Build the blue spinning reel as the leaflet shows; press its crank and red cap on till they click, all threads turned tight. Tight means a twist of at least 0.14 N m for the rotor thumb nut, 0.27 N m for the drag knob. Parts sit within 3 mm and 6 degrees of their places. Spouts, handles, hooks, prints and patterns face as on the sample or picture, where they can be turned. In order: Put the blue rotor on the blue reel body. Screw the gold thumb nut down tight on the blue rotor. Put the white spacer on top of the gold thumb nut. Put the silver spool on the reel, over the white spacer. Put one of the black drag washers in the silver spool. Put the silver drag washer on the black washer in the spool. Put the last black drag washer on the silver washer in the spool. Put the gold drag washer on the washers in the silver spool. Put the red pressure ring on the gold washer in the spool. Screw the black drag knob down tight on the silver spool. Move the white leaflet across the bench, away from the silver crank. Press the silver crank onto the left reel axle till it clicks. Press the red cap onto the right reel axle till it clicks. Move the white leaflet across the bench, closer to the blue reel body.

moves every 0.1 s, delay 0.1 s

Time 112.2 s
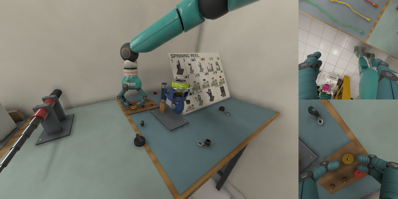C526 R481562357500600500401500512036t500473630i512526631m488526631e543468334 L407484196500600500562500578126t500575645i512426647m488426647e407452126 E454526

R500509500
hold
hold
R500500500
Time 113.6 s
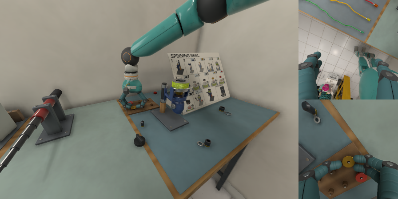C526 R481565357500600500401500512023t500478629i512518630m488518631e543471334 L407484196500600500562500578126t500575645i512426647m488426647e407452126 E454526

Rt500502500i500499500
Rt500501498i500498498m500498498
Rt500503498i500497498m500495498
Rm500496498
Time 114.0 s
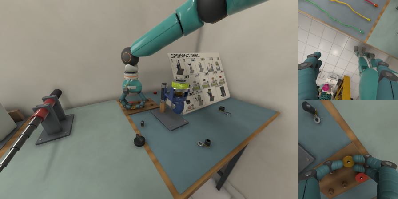C526 R481565357500600500401500512021t500480630i512517631m488518631e543471334 L407484196500600500562500578126t500575645i512426647m488426647e407452126 E454526

Rt500504498i500497499m500496499
hold
hold
R500492499m500495498
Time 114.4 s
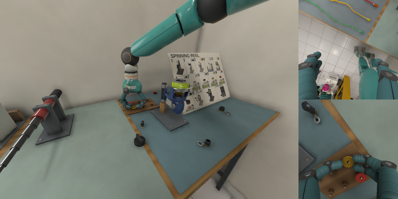C526 R481565357500600500401500512020t500480630i512517631m488517631e543471334 L407484196500600500562500578126t500575645i512426647m488426647e407452126 E454526

R502482498t500505498
R509472494500502500500e515478501
R517465489500505500500e524472500
R523460485500508500500t500505497i500496498e532470499
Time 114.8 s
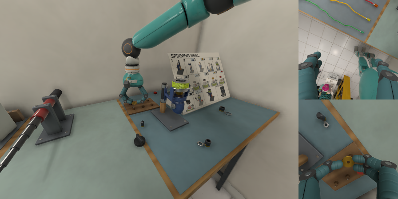C526 R484556355500600500401500514020t500480630i512517631m488517631e546465334 L407484196500600500562500578126t500575645i512426647m488426647e407452126 E454526

R526459482499509500500e535471497
R528460481499508499500t500506497m500494497
R527457482500508499500
R527458482499509499500
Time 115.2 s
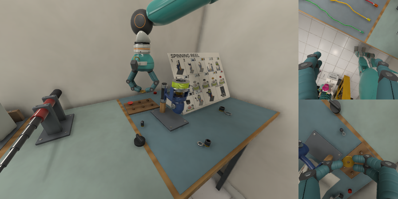C526 R495537347500600501404500526020t500480630i512517631m488517631e562453333 L407484196500600500562500578126t500575645i512426647m488426647e407452126 E454526

R527458481499509500500
R527458481500508500500
R528460482499508499500
R532466483499508499500
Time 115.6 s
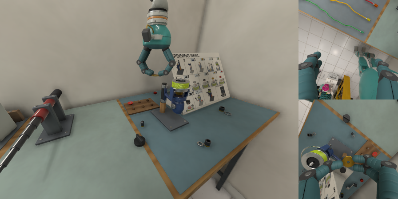C526 R507518339499600501408499539020t500480630i512517631m488517631e578445327 L407484196500600500562500578126t500575645i512426647m488426647e407452126 E454526

R536476484499507499500
R538498488500504500500
R536517493500502500500
R523523497
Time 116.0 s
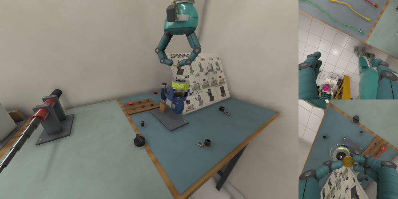C526 R523513332500600501412499547020t500480630i512517631m488517631e594443320 L407484196500600500562500578126t500575645i512426647m488426647e407452126 E454526

R508519499
R501511501
R500504500
hold
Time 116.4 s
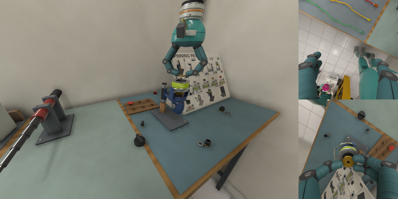C526 R527519332500600500412500547020t500480630i512517631m488517631e599445317 L407484196500600500562500578126t500575645i512426647m488426647e407452126 E454526

hold
hold
hold
R500504501
R500507501
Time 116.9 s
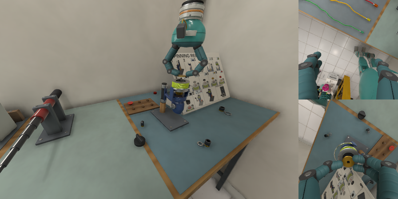C526 R527519332500600500412500547020t500480630i512517631m488517631e599445317 L407484196500600500562500578126t500575645i512426647m488426647e407452126 E454526

R500508501
R500507500
hold
R500501500
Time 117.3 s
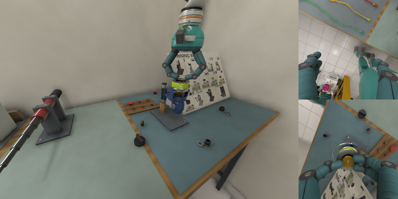C526 R527523332500600500412500547020t500480630i512517631m488517631e599446318 L407484196500600500562500578126t500575645i512426647m488426647e407452126 E454526

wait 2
Rt500503498i500498499m500497499
Rt500499500i500499500m500499500
Rt500498500i500502500m500502500
Rt500497500i500503500m500503500
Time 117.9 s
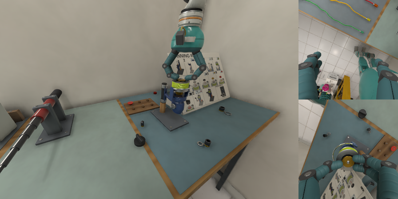C526 R527523332500600500412500547020t500479630i512517631m488517631e599446318 L407484196500600500562500578126t500575645i512426647m488426647e407452126 E454526

Rt500495500i500507500m500507500
Rt500494500i500508500m500508500
Rt500496500
hold
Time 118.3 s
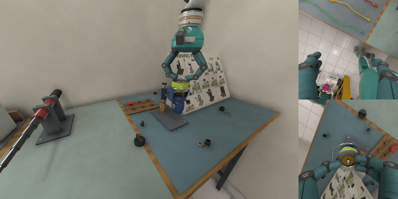C526 R527523332500600500412500547031t500475630i512522631m488523631e599446318 L407484196500600500562500578126t500575645i512426647m488426647e407452126 E454526

hold
hold
R500496500
R500489500
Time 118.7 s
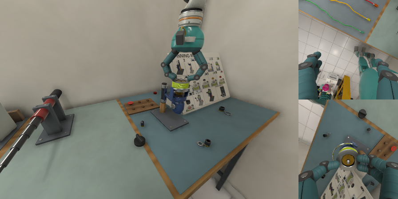C526 R527523332500600500412500547036t500473630i512526631m488526631e599446318 L407484196500600500562500578126t500575645i512426647m488426647e407452126 E454526

R500484500
R500483500
R500487500
hold
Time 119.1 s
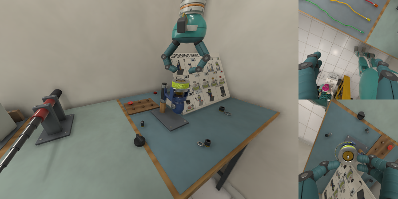C526 R527516332500600500412500547036t500473630i512526631m488526631e600445317 L407484196500600500562500578126t500575645i512426647m488426647e407452126 E454526

hold
hold
R497495502
R491492505500499500500
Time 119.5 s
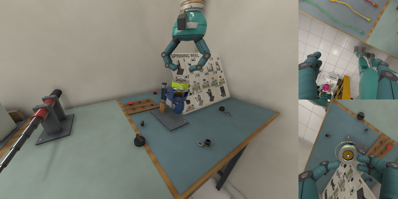C526 R527515332500600500412500547036t500473630i512526631m488526631e600445317 L407484196500600500562500578126t500575645i512426647m488426647e407452126 E454526

R478501511500497500500e477496513
R466513516499495499500e463496520
R460519520500494500500e455499521
R459522521500494500500
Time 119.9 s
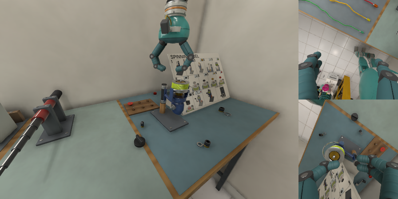C526 R516518338501600499409501542036t500473630i512526631m488526631e590444322 L407485196500600500562500578126t500575645i512426647m488426647e407452126 E454526

R459519521501495501500
R461521521501495501500
R463525522500496501500
R465528523500497500500
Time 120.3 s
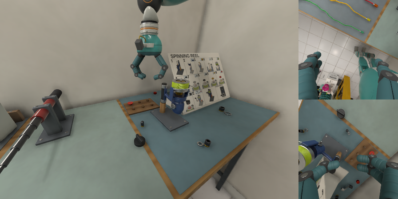C526 R498527348500600500406500535036t500473630i512526631m488526631e570447330 L407484196500600500562500578126t500575645i512426647m488426647e407452126 E454526

R467531524501498500500
R470532524501498501500e461520504
R473534525
R475535525
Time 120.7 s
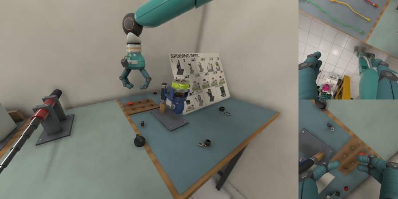C526 R484541358500600499405501532036t500473630i512526631m488526631e552456333 L407484196500600500562500578126t500575645i512426647m488426647e407452126 E454526

R476535523
R478533522
R486528514
R495521506
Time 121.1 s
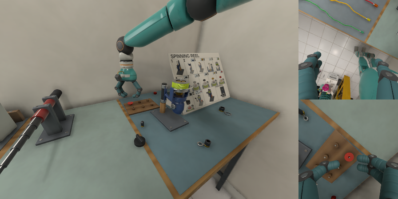C526 R474556368500600499405501531036t500473630i512526631m488526631e535470332 L407485196500600500562500578126t500575645i512426647m488426647e407452126 E454526

R500511502
R500504501
hold
R500501500
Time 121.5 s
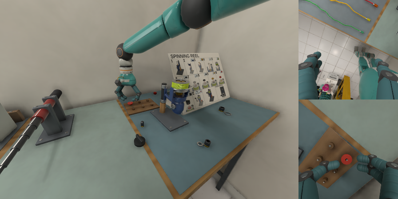C526 R473561369500600500405500532036t500473630i512526631m488526631e532474331 L407484196500600500562500578126t500575645i512426647m488426647e407452126 E454526

hold
hold
R503504500
R505509501500501500500
R504511501
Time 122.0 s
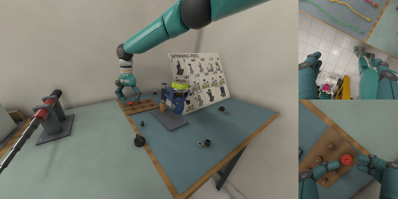C526 R474561369500600500405500532036t500473630i512526631m488526631e532475331 L407485196500600500562500578126t500575645i512426647m488426647e407452126 E454526

R501510501
R500506500
hold
hold
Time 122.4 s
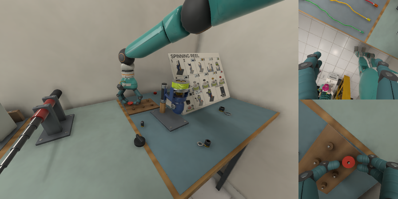C526 R475566369500600500405500532036t500473630i512526631m488526631e532477331 L407485196500600500562500578126t500575645i512426647m488426647e407452126 E454526

hold
Rt500507500i500496500m500495500
Ri500489500m500488500
hold
Ri500495500m500494500
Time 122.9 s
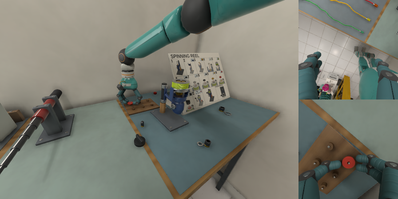C526 R475566369500600500405500532028t500477630i512522631m488522631e532477331 L407485196500600500562500578126t500575645i512426647m488426647e407452126 E454526

Rt500497500m500499499
Rt500499498i500499499m500499498
Rt500502498i500498499m500497498
Rt500504498i500496498m500496498
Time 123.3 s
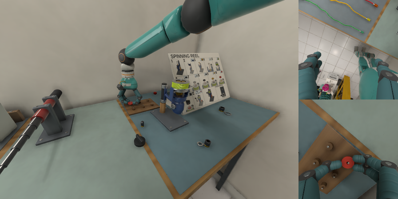C526 R475565369500600500405500532023t500477630i512517631m488517631e532477331 L407485196500600500562500578126t500575645i512426647m488426647e407452126 E454526

hold
Rt500504499i500496499m500495499
hold
Rt500504499
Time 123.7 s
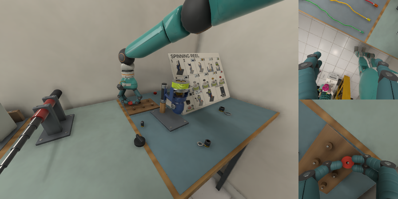C526 R475565369500600500405500532019t500479629i512515630m488514630e532477331 L407485196500600500562500578126t500575645i512426647m488426647e407452126 E454526

Rt500505498i500496499
R500500500m500496499
R500493500
R500484500e502486502
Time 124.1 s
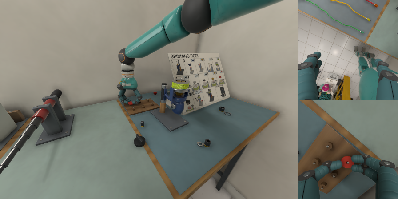C526 R475565369500600500405500532018t500479629i512514630m488514630e532477331 L407485196500600500562500578126t500575645i512426647m488426647e407452126 E454526

R500472500
R501462499
R505456497
R510455493
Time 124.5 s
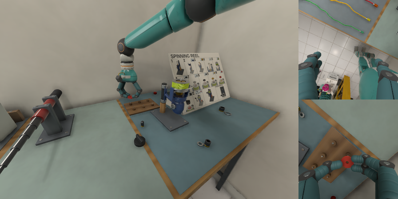C526 R475554369500600500405500532018t500479630i512514630m488513630e535469332 L407484196500600500562500578126t500575645i512426647m488426647e407452126 E454526

R521462486500502500500e531469503
R531472479500503499500e540470502
R537478474499503499500e545476500
R538482473499503500500e546481497
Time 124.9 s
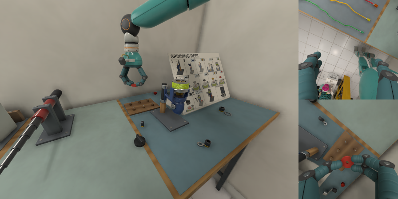C526 R484537363500600501406500535018t500479630i512514630m488513630e549456333 L407484196500600500562500578126t500575645i512426647m488426647e407452126 E454526

R538479474499504500500
R539482473499504499500
R538482473499503500500
R538482473500503500500
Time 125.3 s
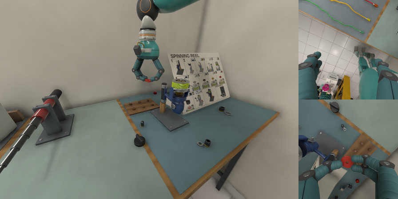C526 R501528351500600500408500540018t500479630i512514630m488513630e570448330 L407484196500600500562500578126t500575645i512426647m488426647e407452126 E454526

R538482473500503499500
R538482473499503499500
R536483475499503500500
R532487478499503500500
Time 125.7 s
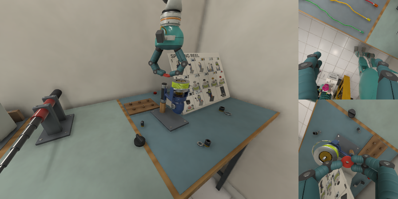C526 R518520339500600501410500544018t500479630i512514630m488513630e589445323 L407484196500600500562500578126t500575645i512426647m488426647e407452126 E454526

R521498486i500498500m500498499
R508508494i500499500
R501509499t500504497
R500504500
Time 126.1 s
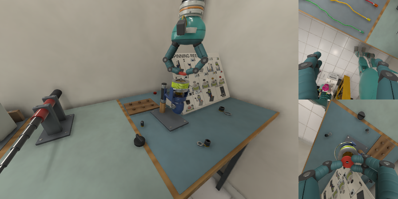C526 R527519332500600500412500547018t500479630i512514630m488513630e599445317 L407484196500600500562500578126t500575645i512426647m488426647e407452126 E454526

hold
hold
hold
hold
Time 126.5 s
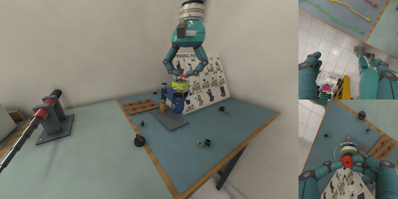C526 R527519332500600500412500547018t500479629i512515631m488513630e599445317 L407484196500600500562500578126t500575645i512426647m488426647e407452126 E454526

R499504501
R499508502
R499509501
R500507500
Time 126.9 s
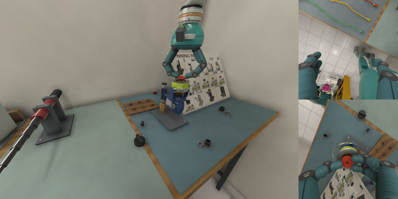C526 R527522332500600500411500547018t500479629i512515631m488514630e598445318 L407484196500600500562500578126t500575645i512426647m488426647e407452126 E454526

R500504500
R500501500501501500500
hold
R500500500500500500500
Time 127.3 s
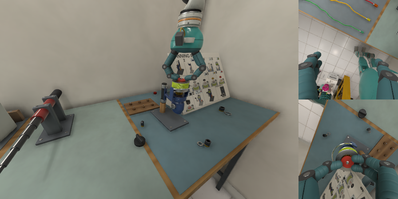C526 R527523332500600500412500547018t500479629i512515631m488514630e598446318 L407484196500600500562500578126t500575645i512426647m488426647e407452126 E454526

hold
Rt500503499m500498500
Rt500501500i500499500m500499500
Rt500499500i500501500m500501500
Rt500498500i500502500m500502500
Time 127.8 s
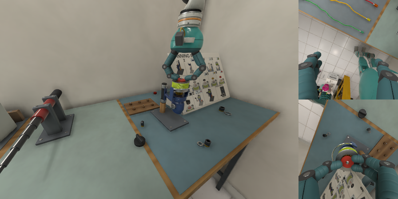C526 R527523332500600500412500547019t500479629i512515631m488514631e598446318 L407484196500600500562500578126t500575645i512426647m488426647e407452126 E454526

Rt500496500i500504500m500504500
Rt500495500i500505500m500505500
Rt500494500i500509500m500510500
Rt500497500
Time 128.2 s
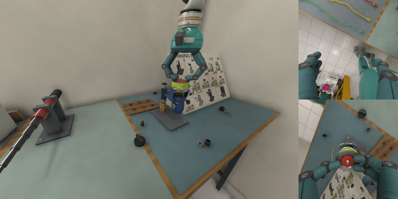C526 R527523332500600500412500547027t500474629i512519631m488518631e598446318 L407484196500600500562500578126t500575645i512426647m488426647e407452126 E454526

Rt500499500
Rt500501500
hold
hold
R500498500
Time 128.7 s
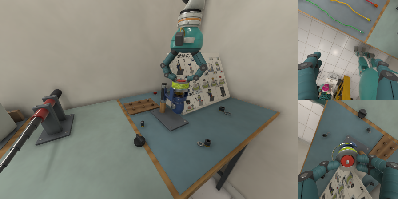C526 R527523332500600500412500547035t500473629i512526631m488525631e598446318 L407484196500600500562500578126t500575645i512426647m488426647e407452126 E454526

R500492500
R500486500
R500484500
R500485500
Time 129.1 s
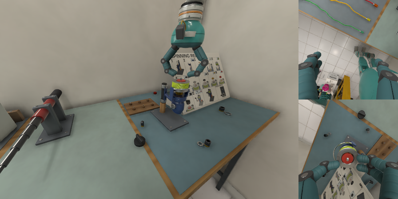C526 R527519332500600500412500547035t500473629i512526631m488525631e599445318 L407484196500600500562500578126t500575645i512426647m488426647e407452126 E454526

R500491500
R500497500
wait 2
Rt500498503i500502502m500502502
Rt500488511i500512510m500512510
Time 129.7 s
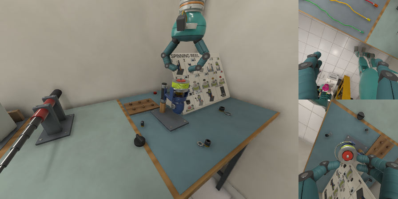C526 R527516332500600500412500547035t500473629i512526631m488525631e599445317 L407484196500600500562500578126t500575645i512426647m488426647e407452126 E454526

Rt500476516i500530516m500530516
Rt500463514i500536514m500537514
Rt500467506i500531506m500531506
Rt500477500
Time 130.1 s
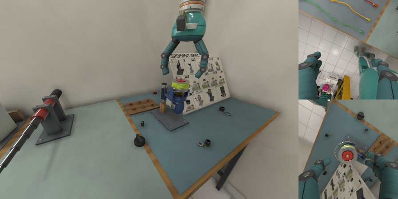C526 R527516332500600500412500547100t500442647i512559648m488559648e599445317 L407484196500600500562500578126t500575645i512426647m488426647e407452126 E454526

Rt500488498i500511499m500510499
Ri500506499m500506499
hold
R500497500t500511500i500491500m500491500
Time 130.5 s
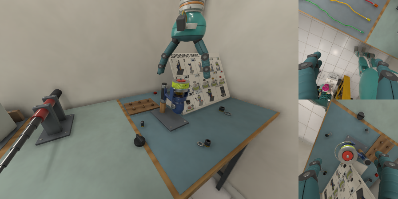C526 R527516332500600500412500547126t500425646i512574647m488573647e599445317 L407484196500600500562500578126t500575645i512426647m488426647e407452126 E454526

R499493499t500512500i500488500m500488500
R497491498t500511499i500489499m500489499
R497491498t500508499i500490499m500490499
R495491496t500507500i500489500m500489500
